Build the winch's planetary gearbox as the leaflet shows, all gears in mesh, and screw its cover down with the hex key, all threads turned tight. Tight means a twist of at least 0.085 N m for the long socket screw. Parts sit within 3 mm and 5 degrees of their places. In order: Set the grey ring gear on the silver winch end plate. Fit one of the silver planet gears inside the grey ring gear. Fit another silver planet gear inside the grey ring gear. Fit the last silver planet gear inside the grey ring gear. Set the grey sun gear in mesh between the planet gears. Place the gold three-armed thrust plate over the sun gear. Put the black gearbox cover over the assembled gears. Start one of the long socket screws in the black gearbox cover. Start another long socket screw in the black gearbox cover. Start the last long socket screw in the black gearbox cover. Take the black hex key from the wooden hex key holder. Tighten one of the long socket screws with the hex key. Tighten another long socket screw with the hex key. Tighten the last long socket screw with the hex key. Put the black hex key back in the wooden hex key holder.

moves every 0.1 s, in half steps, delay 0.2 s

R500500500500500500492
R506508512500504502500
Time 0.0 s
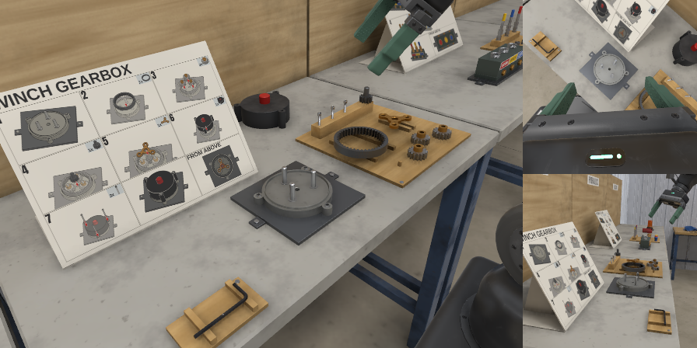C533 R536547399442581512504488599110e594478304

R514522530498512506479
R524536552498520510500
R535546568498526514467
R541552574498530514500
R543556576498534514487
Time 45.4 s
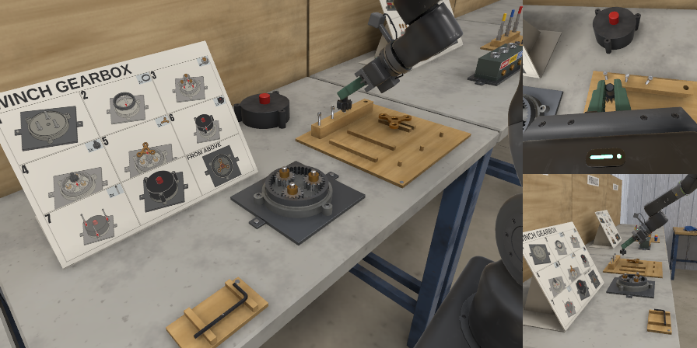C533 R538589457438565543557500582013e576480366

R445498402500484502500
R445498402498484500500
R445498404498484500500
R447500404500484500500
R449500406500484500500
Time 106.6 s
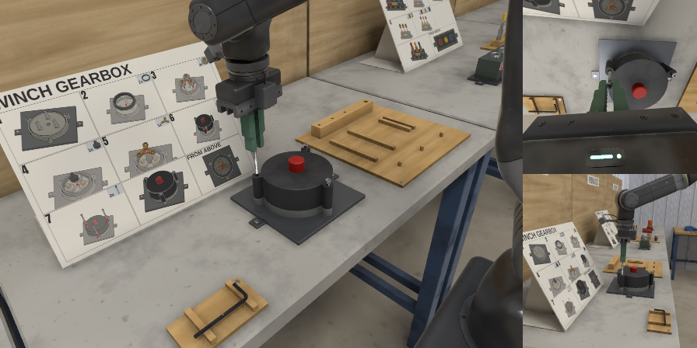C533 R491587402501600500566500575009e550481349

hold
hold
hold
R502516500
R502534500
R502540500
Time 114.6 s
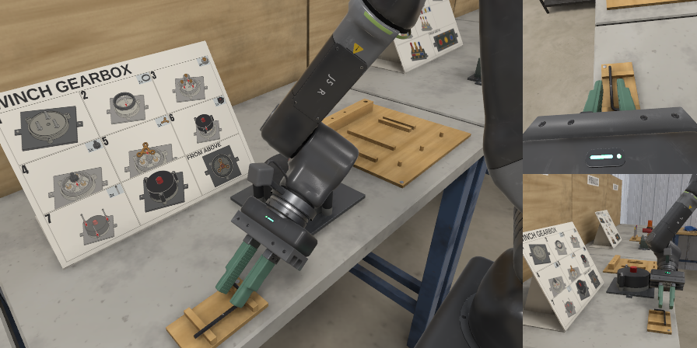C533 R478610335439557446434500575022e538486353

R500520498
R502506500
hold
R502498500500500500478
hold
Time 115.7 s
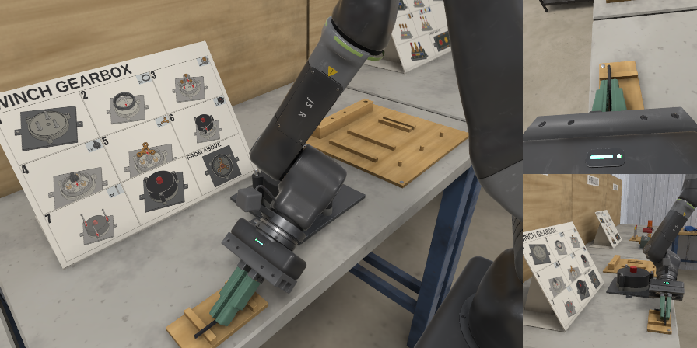C533 R477615334439557446434500575005e533489355

R506430510510492508500
R506430520518482516500
R506448532528474524500
R508470538534468528500
R508482542536466530500
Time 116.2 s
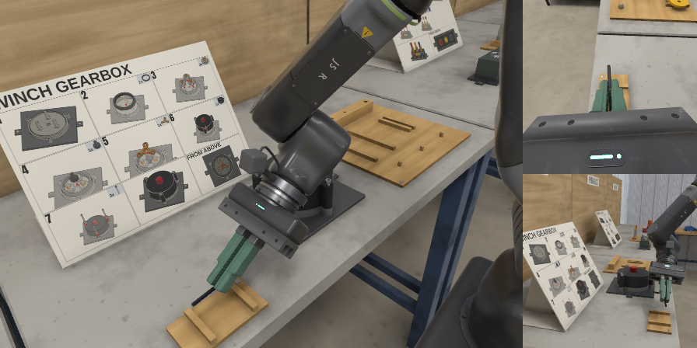C533 R478599338439558446426482565005e550480347

R508486544536464530500
R508486544538464530500
R508486544538464530500
R508486544538464530500
R510488544538464530500
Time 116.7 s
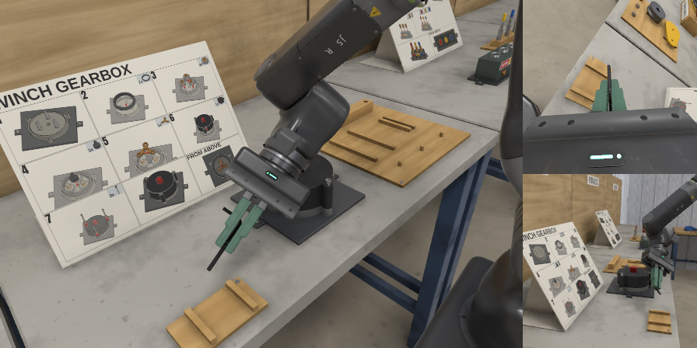C533 R480594350441560447421444524005e554479349

R510486542538464528500
R508486544538464528500
R508486544538462528500
R510488544538462526500
R510486544538462526500
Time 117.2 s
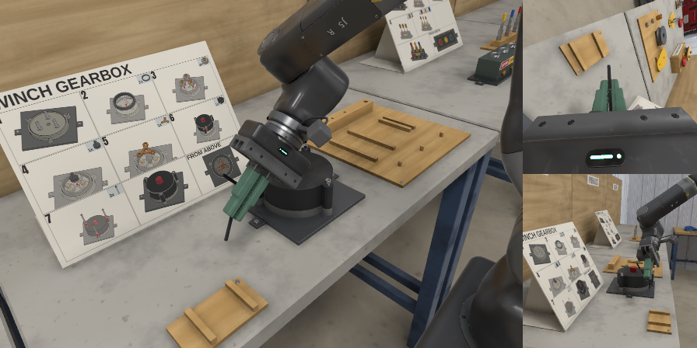C533 R483590364443564449443424468005e557479351

R508486546538462526500
R508486546538462524500
R510486544538462524500
R510486544538460524500
R510486546540460522500
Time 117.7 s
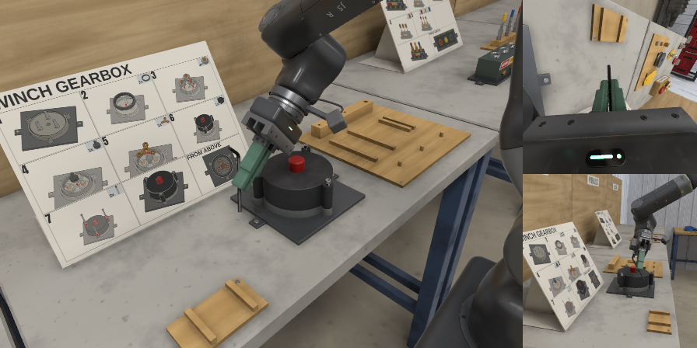C533 R485587375445569452476433430005e559479352

R508486548540460520500
R510486546538458520500
R510486546538458520500
R510486548538458518500
R510486546536458516500
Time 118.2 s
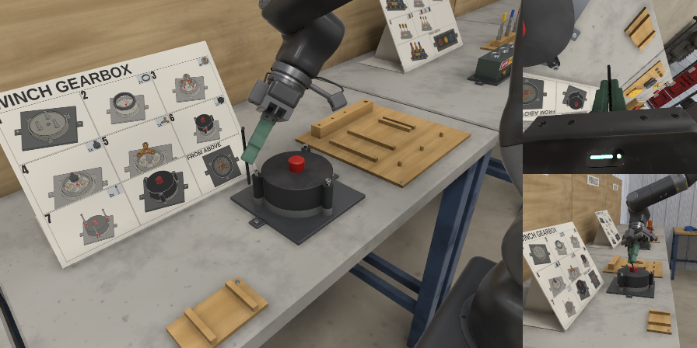C533 R488583389449575458520463409005e560479354

R508490544534460514500
R508500542534462514500
R508512538530464512500
R506528524518478508500
R504538508508492504500
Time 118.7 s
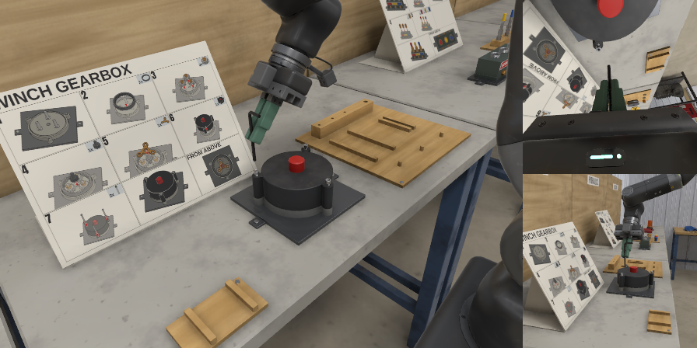C533 R491583401453581465556497417005e559480357

R502526500
hold
hold
hold
hold
hold
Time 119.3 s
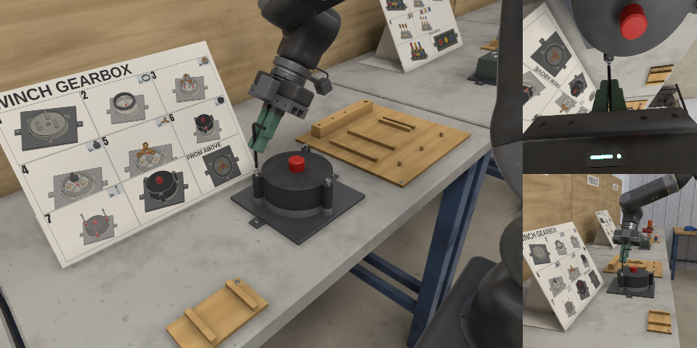C533 R491588402453582466559501419005e557481360

R500500496
hold
R500498498
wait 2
R502502498
R502506498
R502508500
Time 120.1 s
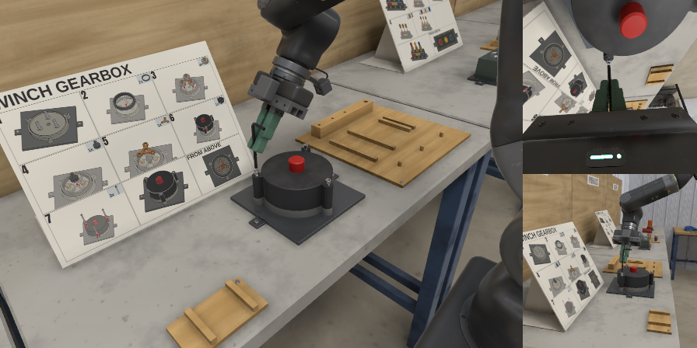C533 R491588402453582466559501419005e556481360

R502508500500498498500
R500506498
R500506498
hold
hold
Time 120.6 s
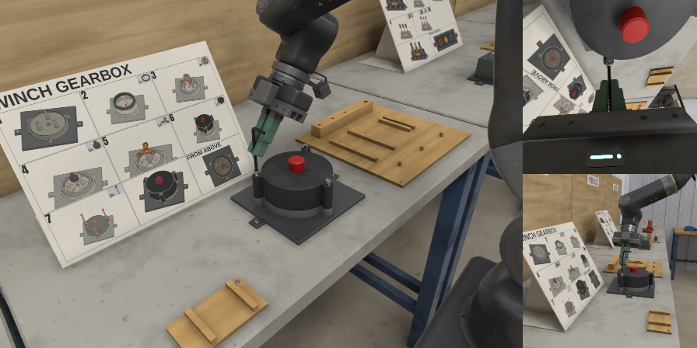C533 R491591402454582466560500420005e555482361

R502500498500512500500
R502500498500522500500
R502500498500524500500
R502500498500524500523
hold
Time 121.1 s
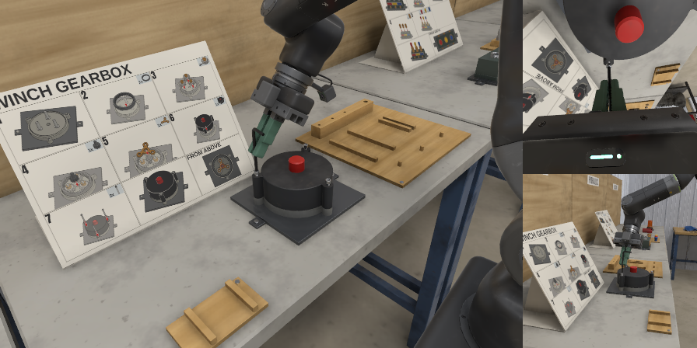C533 R491591402449582473547500412005e557480358

R502500498500504498500
R500500500
R500500500500500500500
hold
hold
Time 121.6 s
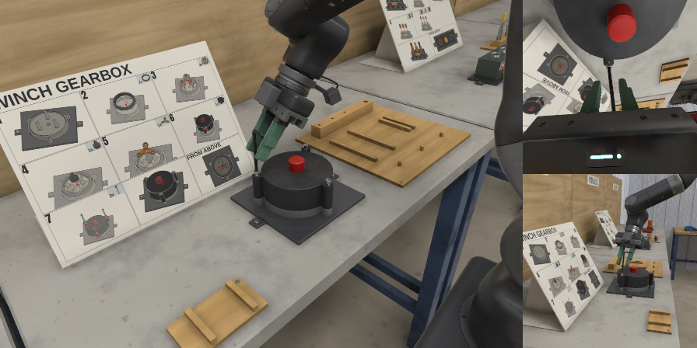C533 R491591402448582475543500410028e558480357

hold
R502496498506486496500
R502494496510472492500
R500492494514460488500
R500490496520452486500
R500490496520448486500
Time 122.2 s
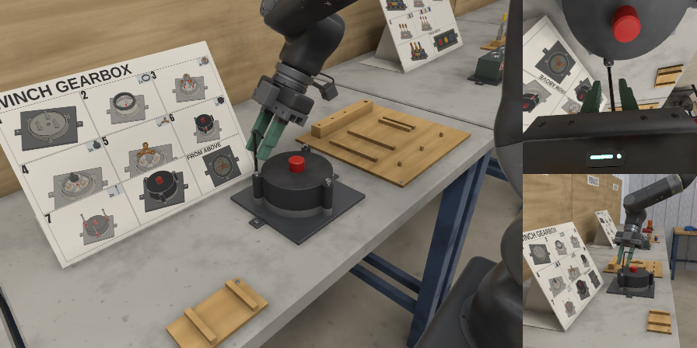C533 R491590402458586472560503420028e556480357

R502490496520446484500
R502490498520446486500
R502490498520446488500
R502490498522448490500
R502490498522448492500
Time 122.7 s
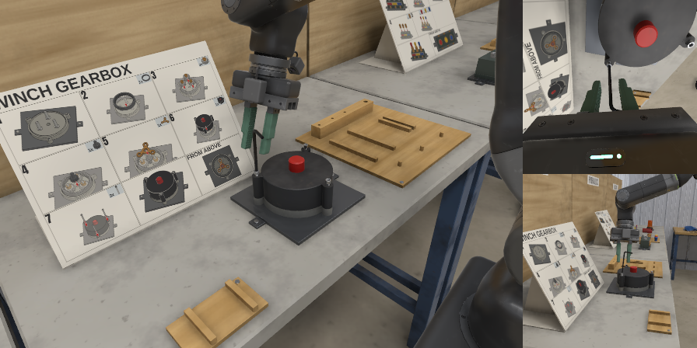C533 R491588401482595474590505456028e551481355

R502490498522446492500
R502490498522446494500
R502490498522446498500
R502490498522446502500
R502490500522448504500
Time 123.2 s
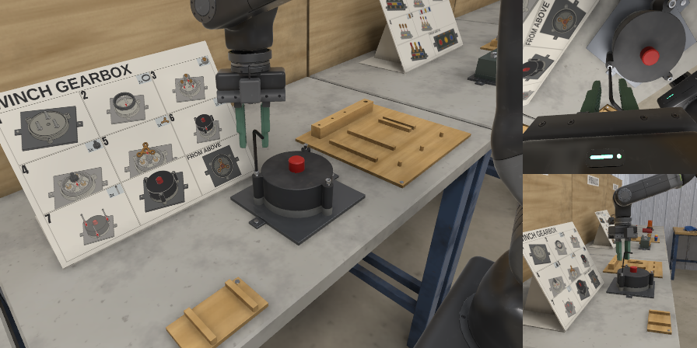C533 R491585401500600492599501512028e550481350

R502492498518454502472
R502494498510472502500
hold
R502500500502500500500
hold
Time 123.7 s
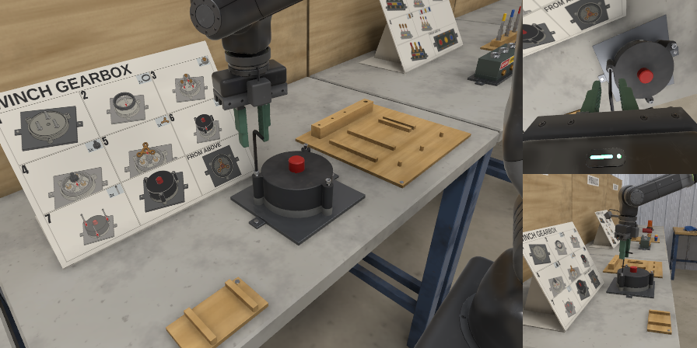C533 R491583401498600505590499544022e554479346

hold
hold
hold
R500500504490548500500
R500500508484594500500
R500500506488608500500
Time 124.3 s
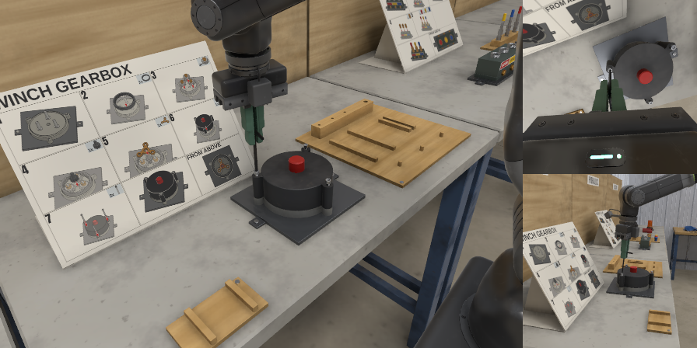C533 R491583401499600505592499539004e553479347

R502500502498610500500
R502500498502612500500
R502500498502610500500
R502500500500610500500
R502500500500610500500
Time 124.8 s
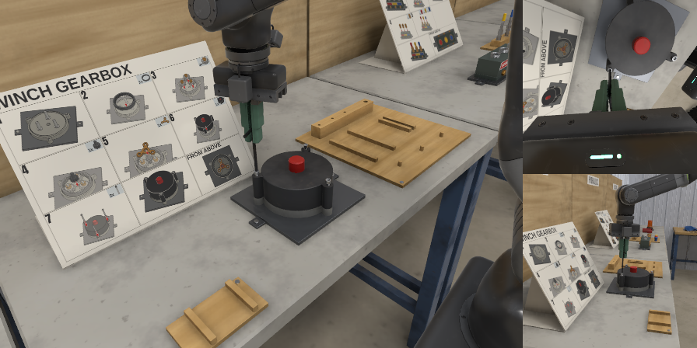C533 R491583402499600499580501440004e552480348

R502500498500610500500
R502500498500610500500
R502500498500612500500
R502500498500612500500
R502500498498610500500
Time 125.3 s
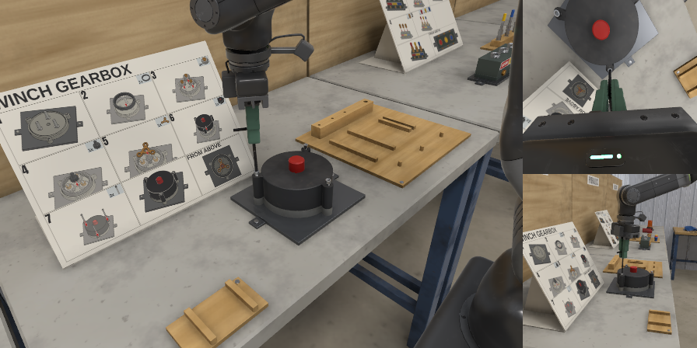C533 R491583402498600501487501401004e552479348

R502500498498610500500
R502500498500610500500
R502500498500610500500
R502500498500610500500
R502500498500612500500
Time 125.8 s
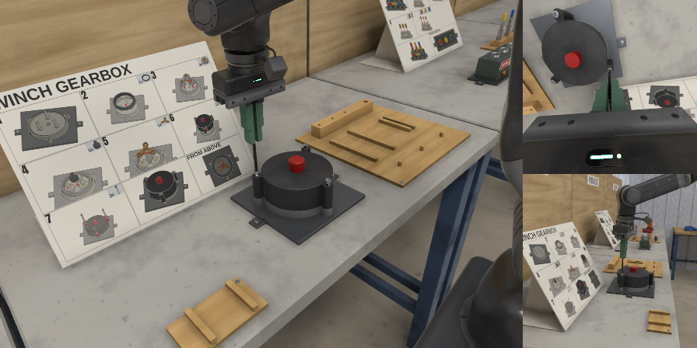C533 R491583402500600503407501462004e552479348

R502500498500612500500
R502500498498610502500
R502500498498610502500
R500500498500610500500
R500500498500610500500
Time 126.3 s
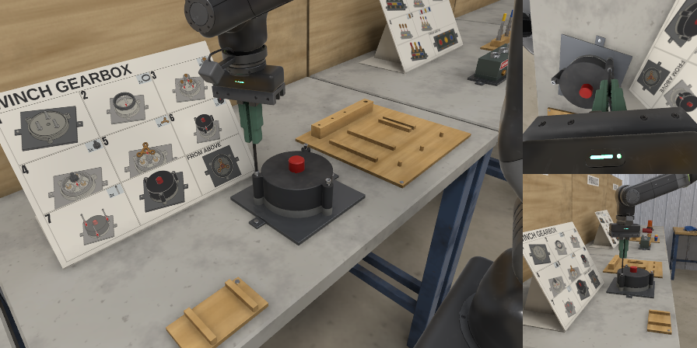C533 R491583402502600502422500563004e551480348

R500500498500610500500
R502500500500610502500
R502500500500602502500
R502496498500558502500
R500494498500512500500
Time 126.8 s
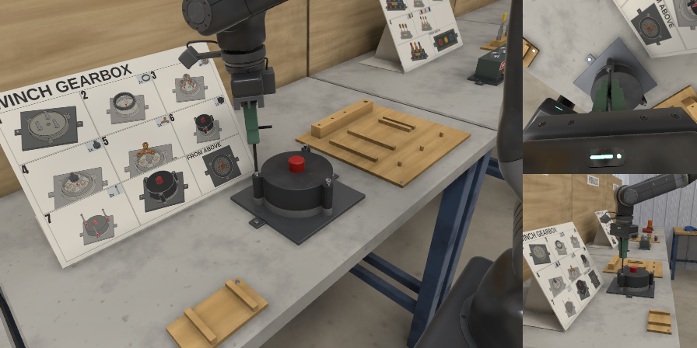C533 R491583402502600499515500599004e551480349

R500490498500494500500
R500488498500486500500
R502492500500452502500
R502498500500414500500
R502500498500398500500
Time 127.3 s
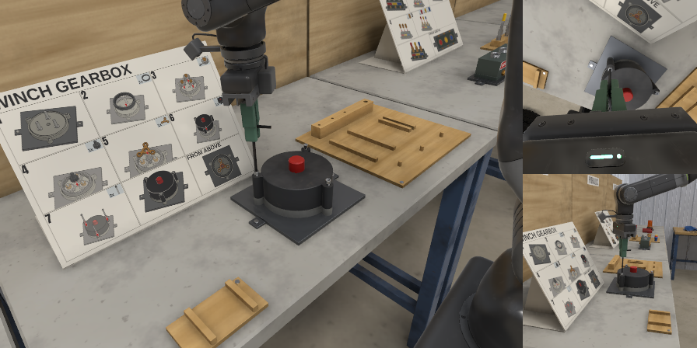C533 R491582402502600500512500599004e551480348

R502498498498394500500
R504498498500394500500
R504498500500394500500
R502498498500394500500
R502498500500394500500
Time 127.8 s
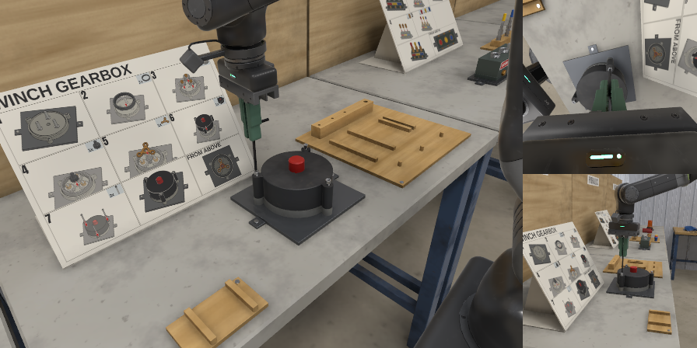C533 R491582402502600501430500571004e552480348

R502498500500394500500
R502498500500394500500
R502500498500394500500
R502500498500394500500
R502498500500394500500
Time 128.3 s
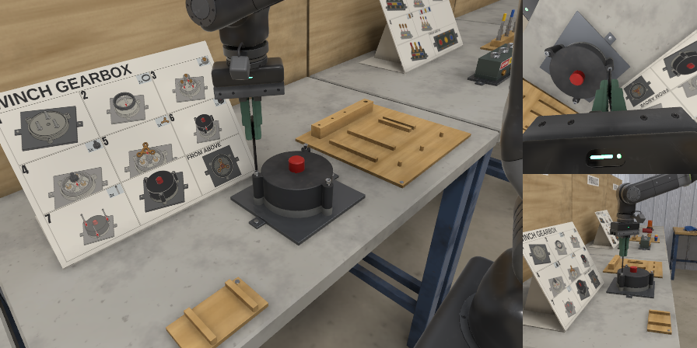C533 R491582402500600502402500478004e553479347

R502498500500394500500
R502498500500394500500
R502500500500394500500
R502500500500394500500
R502498500500394500500
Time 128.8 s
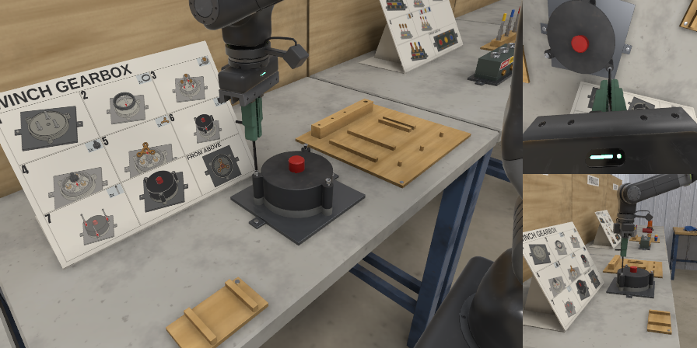C533 R491582402498600501477500403004e553479347

R502498500500394500500
R502498500500394500500
R500498500502394500500
R500498498502394500500
R500500498500394500500
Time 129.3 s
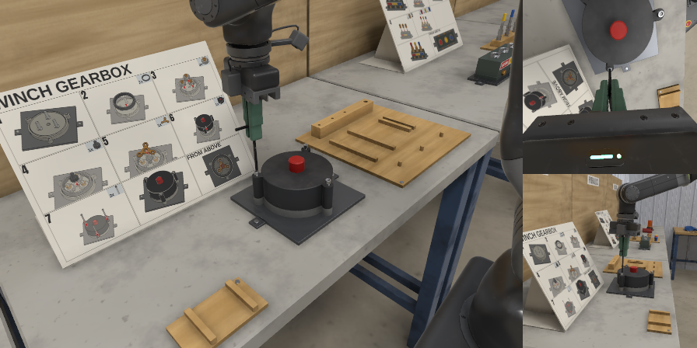C533 R491582402498600499563500422004e553479348

R502500500500394500500
R502498500500394500500
R502498498500402500500
R502502498500440500500
R502504500500480500500
